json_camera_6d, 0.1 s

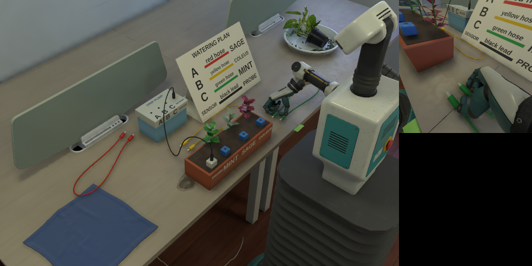R 335 -74 1999, -9 96 27, -98 -14 17, 15, tips 17 26 106, 17 68 108, 6 43 74, -10 40 66, -21 39 59. Base. Camera 1296, 0 -74 -68
{"arm": {"position": [0.335, -0.074, 1.999], "rotation": [-0.198, 0.248, -0.948, -0.976, -0.143, 0.166], "gripper": 0.015, "thumb": [0.017, 0.026, 0.106], "index": [0.017, 0.068, 0.108], "middle": [0.006, 0.043, 0.074], "ring": [-0.010, 0.040, 0.066], "little": [-0.021, 0.039, 0.059]}, "base": [0.000, 0.000, 0.000]}

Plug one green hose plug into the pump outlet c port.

{"arm": {"position": [0.334, -0.070, 2.003], "rotation": [-0.197, 0.248, -0.948, -0.976, -0.143, 0.165], "gripper": 0.015, "thumb": [0.017, 0.026, 0.106], "index": [0.017, 0.069, 0.108], "middle": [0.006, 0.043, 0.074], "ring": [-0.010, 0.040, 0.065], "little": [-0.021, 0.039, 0.059]}, "base": [0.000, 0.000, 0.000]}
